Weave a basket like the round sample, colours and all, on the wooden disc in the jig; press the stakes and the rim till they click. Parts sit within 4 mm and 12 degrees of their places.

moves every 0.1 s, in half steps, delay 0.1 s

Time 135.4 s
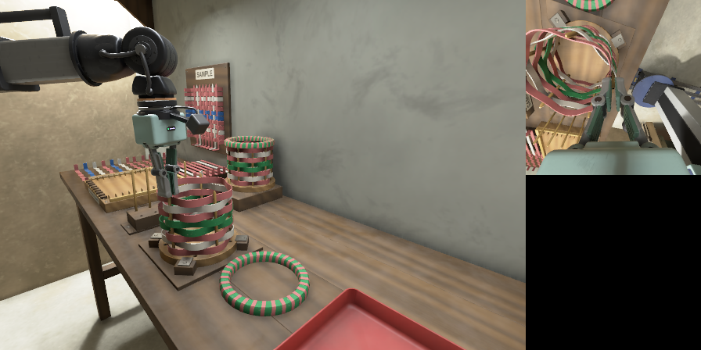C516 R457542372503600499449501414005e430487372

hold
hold
R500498500
R500484500500500502500
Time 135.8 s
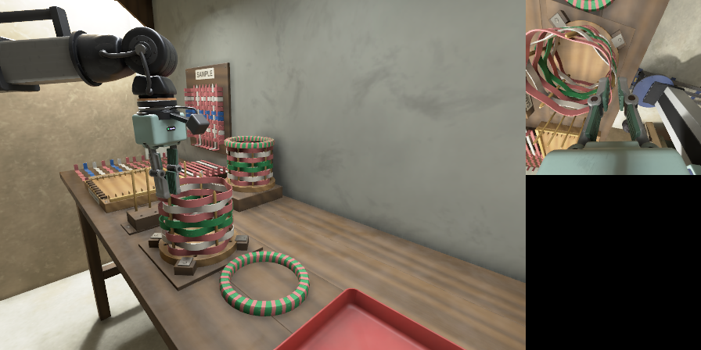C516 R457542372503600499449501414013e430487372

R500472500501500504500
R500472500501500504500
hold
hold
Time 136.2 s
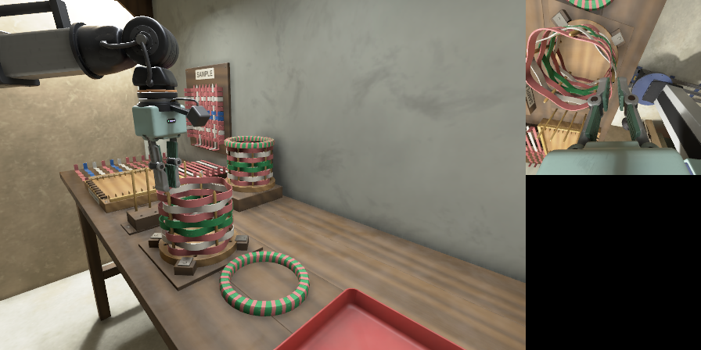C516 R457538372501600500449500414013e431484372

hold
R500498500500500500487
hold
R500500500
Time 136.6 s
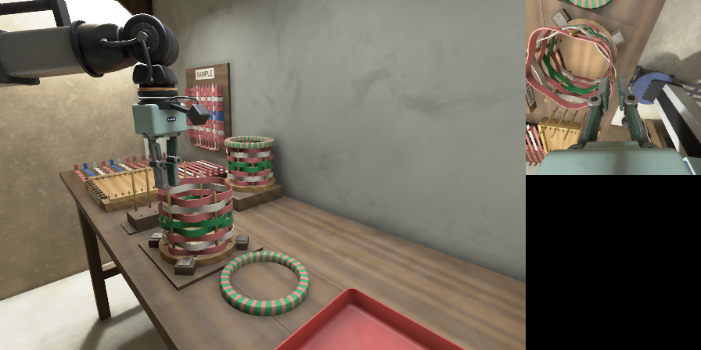C516 R456538372500600500449500414007e431484371

hold
R500502500
R500510500
R500518500
R500524500
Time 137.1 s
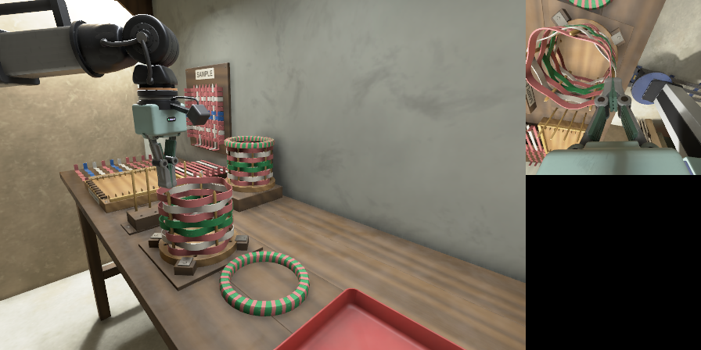C516 R456538372500600500449500414000e431484371

R502524500
R502524500
R502524500
hold
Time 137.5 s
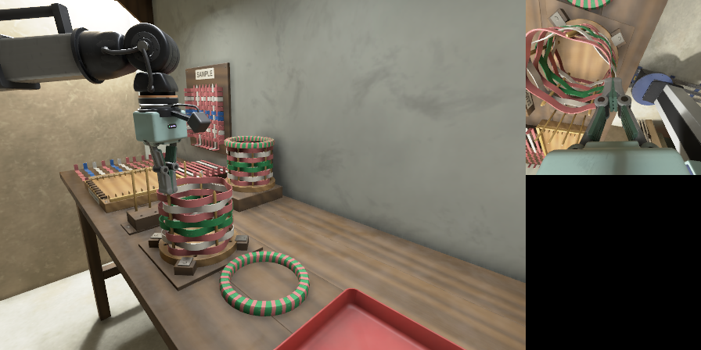C516 R457541372501600500449500414000e431486371

R502524500
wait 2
R502500500
R502478502500500502514
R499474516
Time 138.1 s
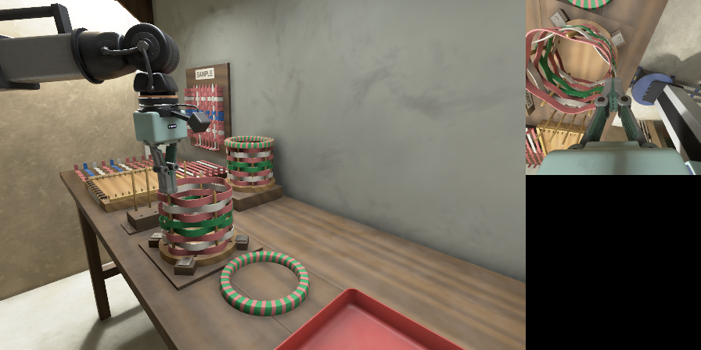C516 R457541372501600500449500414000e432486371

R494476535
R488488567
R485496597
R481498617
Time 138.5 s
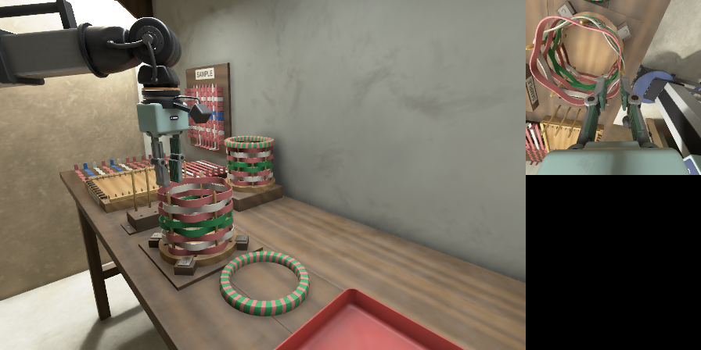C516 R456538377500600500449500414020e431483376

R479500628
R479500630
R479500632
R477500632
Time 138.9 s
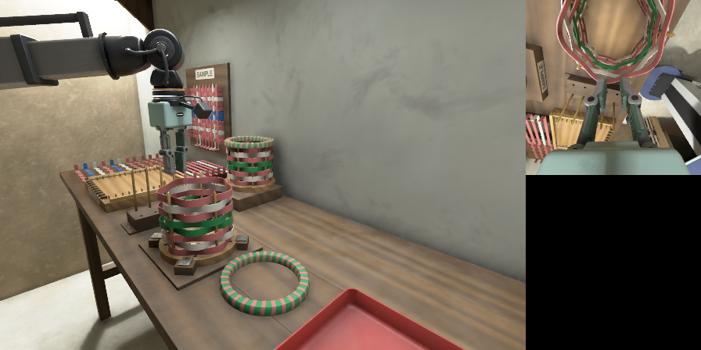C516 R453538397500600499449500414020e428483393

R479500632
R479502632
R479502630
R480500626
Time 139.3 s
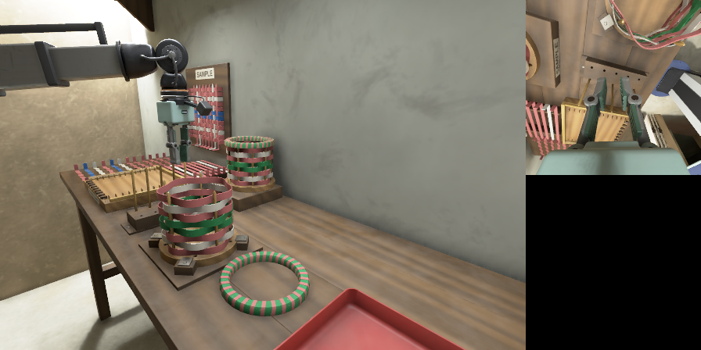C516 R449538421500600499449499414020e426483411

R481500617
R486500593
R488500567
R493500537
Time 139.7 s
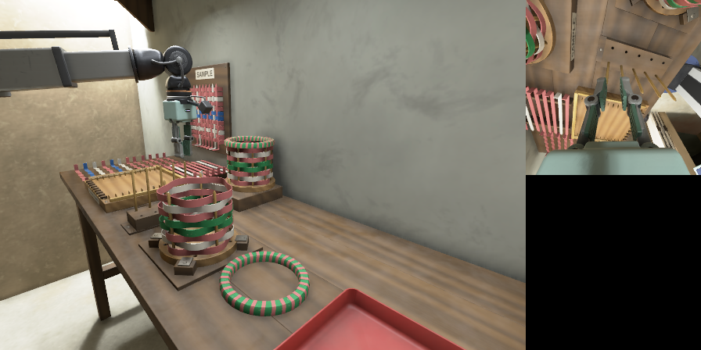C516 R446538439500600499449499414020e424483428

hold
hold
hold
hold
R500510498
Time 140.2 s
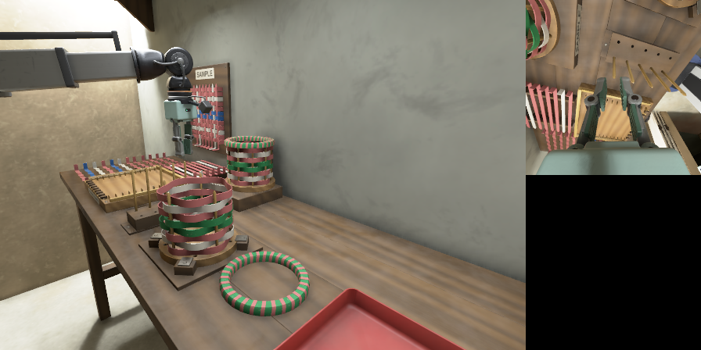C516 R445538442500600500449500414020e423483432

R498522498
R498534498
R498540498
R500534500
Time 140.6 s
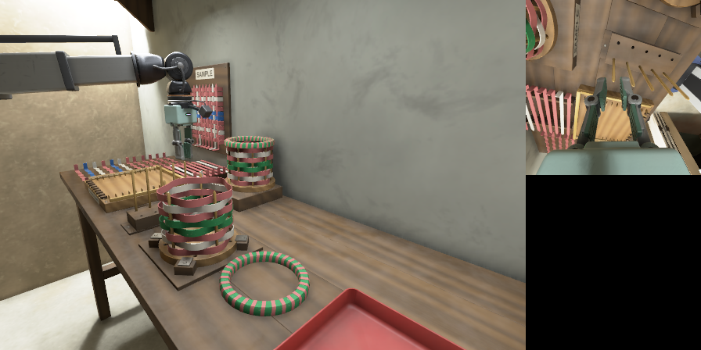C516 R445541442500600500449500414020e423486431

R500526500
hold
hold
hold
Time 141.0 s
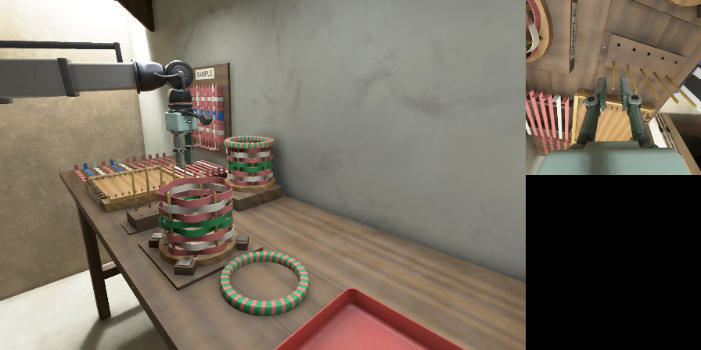C516 R445545442500600500449500414020e423490431

R500500500500500500480
hold
hold
hold
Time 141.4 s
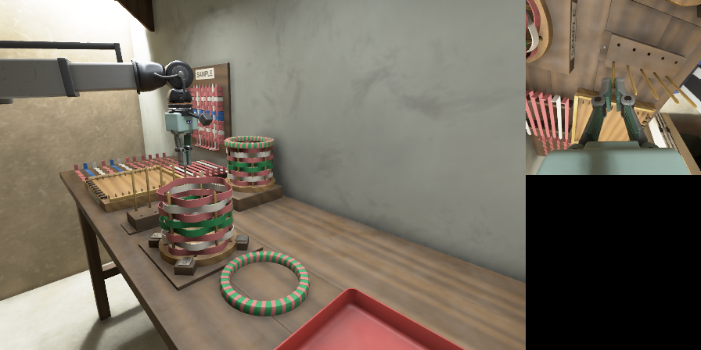C516 R445545442500600500449500414005e423490431

hold
hold
R500484500
R500462498
R505426493
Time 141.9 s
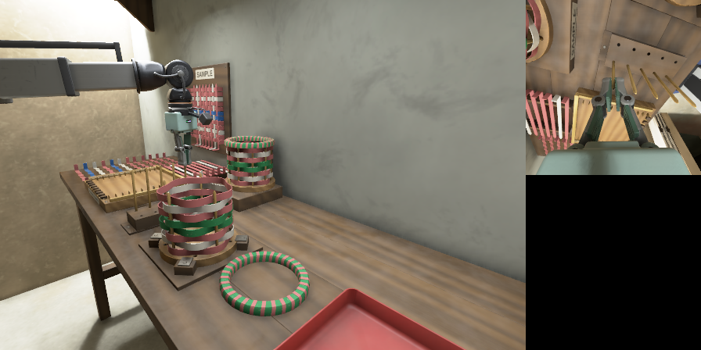C516 R445544442500600500449500414005e423489431

R511396486
R518376477
R524370470
R532374457
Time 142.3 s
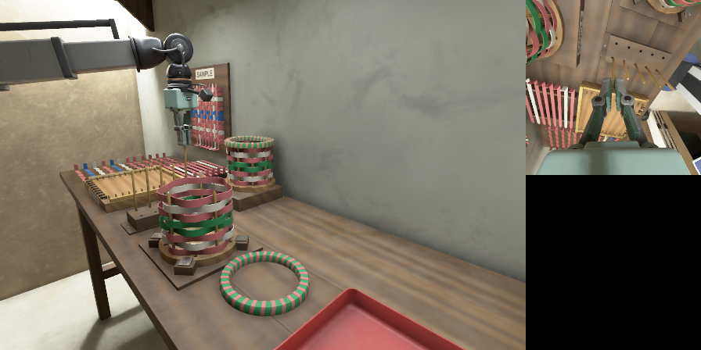C516 R447528440500600500449500414005e424477430

R542384445
R556404425
R569428411
R577456398
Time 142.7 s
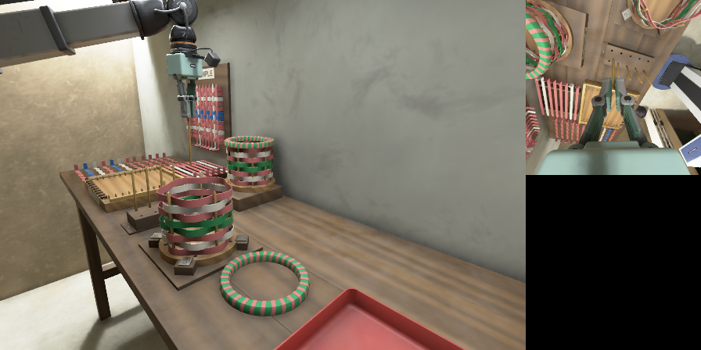C516 R454509430500600500449500414005e430460423

R582478391
R580492392
R577498398
R561500417
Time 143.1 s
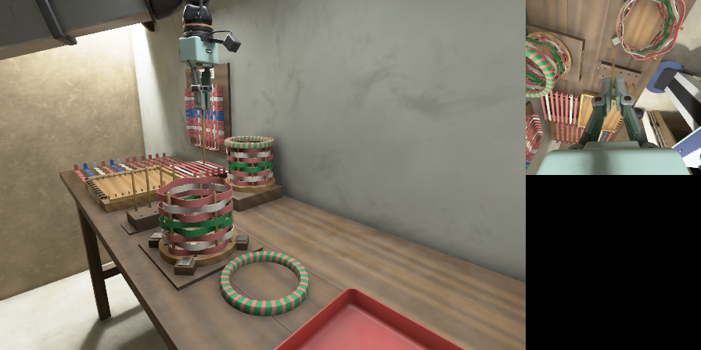C516 R467505413500600500449500414005e443455409

R545502441
R524510468
R511516484
R503516494
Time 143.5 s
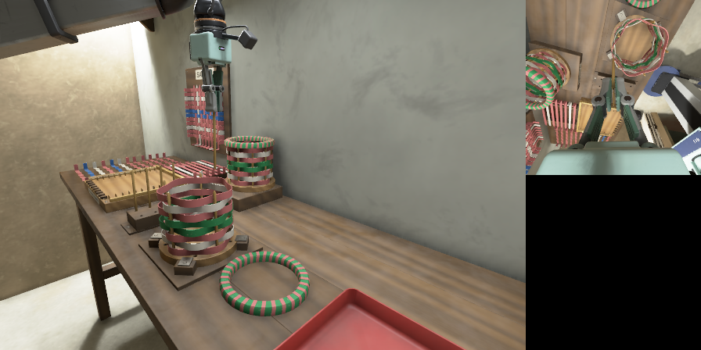C516 R474506404500600500449500414005e451455399

hold
hold
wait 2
R500502500498500498500
R502506500497500493500
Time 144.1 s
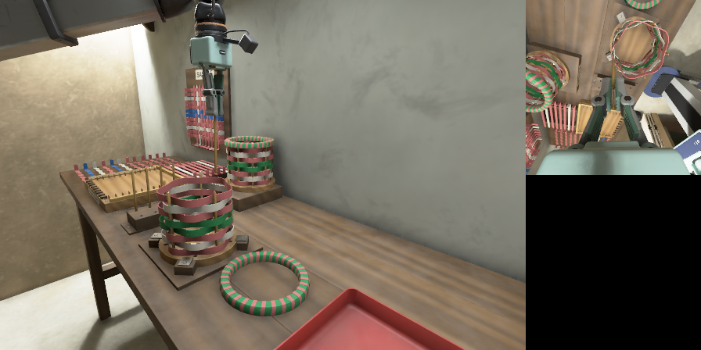C516 R475508403500600500449500414005e451457398

R502514500
R500522500
R500536500
R500548500
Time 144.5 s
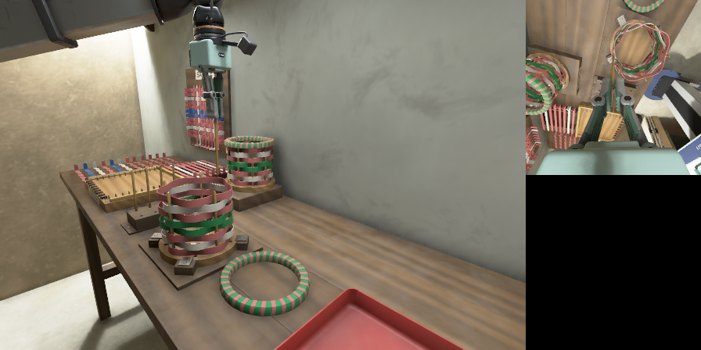C516 R475510403503600499449500414005e449459399

R500560500
R500568500
R500572500
R500574500
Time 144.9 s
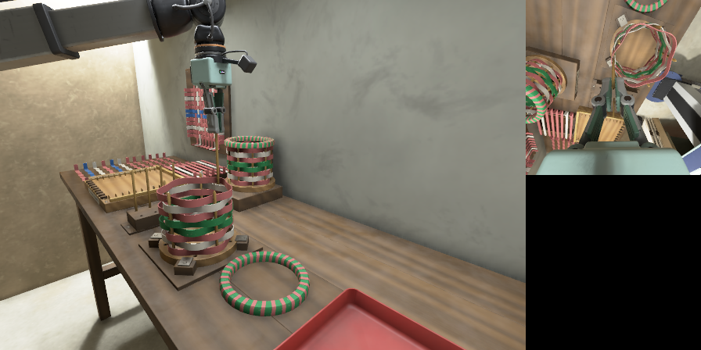C516 R475519403503600498449500414005e449466399

R500574500
R500574500
R500572500
R500566500
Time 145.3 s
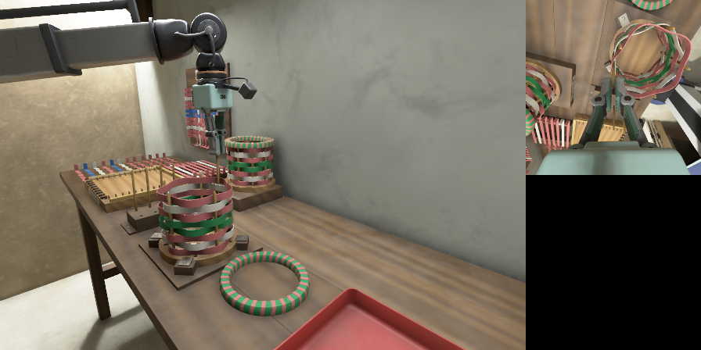C516 R475531403503600498449500414005e449477399

R500556500
R500542500
R500526500
hold
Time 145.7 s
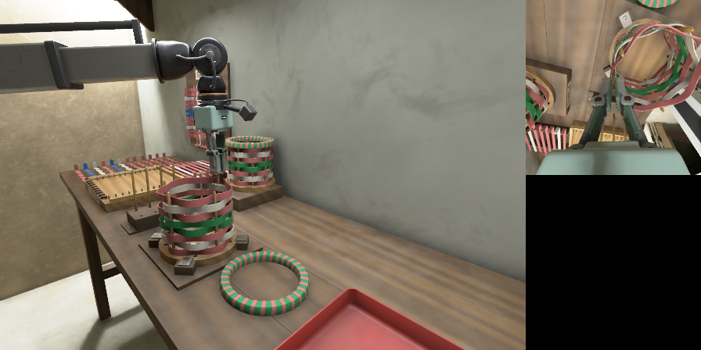C516 R475541403503600498449500414005e449486399

R500504500
hold
hold
hold
R500500500500500500510
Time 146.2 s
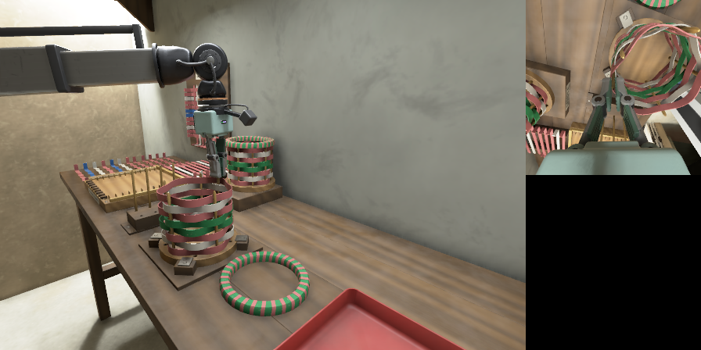C516 R475542403503600498449500414005e449487399

R500500500500500500507
hold
hold
R500492500502500502500
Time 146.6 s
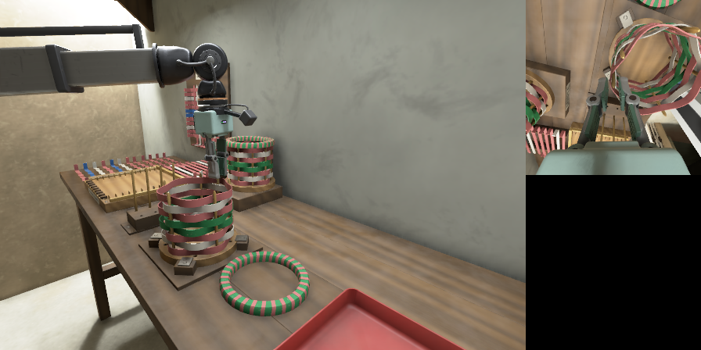C516 R475542403503600498449500414015e449487399

R500478500503500505500
R500472500503500507500
R500476500
hold
